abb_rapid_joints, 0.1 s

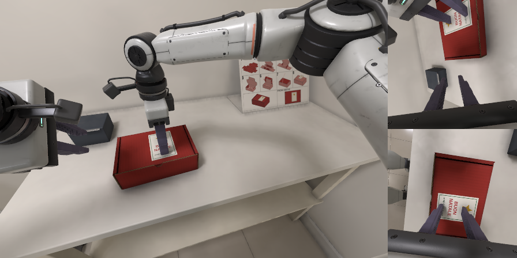R joints 116 10 -110 79 117 -81 -29, 491 -20 91, 2 0 -100, 100 2 2, 52. L joints 125 47 -103 129 79 -81 -5, 474 170 166, 62 1 -79, -79 -3 -62, 34. Torso joints 211. Base. Head -16 39. Camera 153 -23 411, 75 -22 -63, -28 -96 0
T_ROB_R: MoveAbsJ [116.0,9.8,-110.1,78.5,117.4,-80.9,-29.2], vmax, fine, tool0;
T_ROB_R: g_MoveTo 51.8;
T_ROB_L: MoveAbsJ [125.2,47.4,-102.9,129.2,78.9,-80.6,-5.4], vmax, fine, tool0;
T_ROB_L: g_MoveTo 34.3;
Set_torso [211.1];
Set_base [0.0,0.0,0.0];
Set_head [-16.1,39.0];

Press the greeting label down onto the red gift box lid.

T_ROB_R: MoveAbsJ [117.8,13.4,-109.1,80.1,117.9,-83.3,-30.6], vmax, fine, tool0;
T_ROB_L: MoveAbsJ [125.2,47.4,-102.9,129.2,78.8,-80.5,-5.4], vmax, fine, tool0;
T_ROB_L: g_MoveTo 63.5;
Set_base [0.0,0.1,0.0];
